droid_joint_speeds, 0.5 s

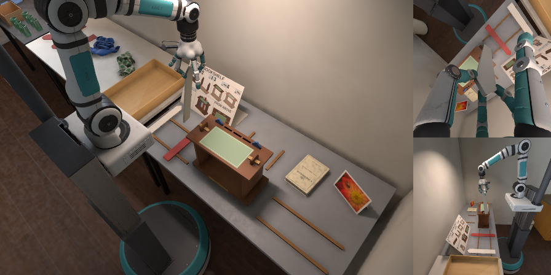R joints 5 2 118 -1 67 4, 449 -38 611, -12 0 -99, 98 -16 -12, 35, tips 0 -28 146, 97 -31 142, 18 26 147, -10 14 143, -88 -29 145. Torso joints 972. Base. Camera -127 -747 1365, 39 46 -79, 67 -73 -9

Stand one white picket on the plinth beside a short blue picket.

[0.26, 0.05, -0.22, -0.01, 0.15, 0.69, 0.87, 0.000, 0.000, 0.000, 0.000, 0.000, 0.000, 0.000, 0.000, 0.000, 0.000, 0.000, 0.000, 0.000, 0.000, 0.000, 0.000, 0.000, 0.000, 0.000]
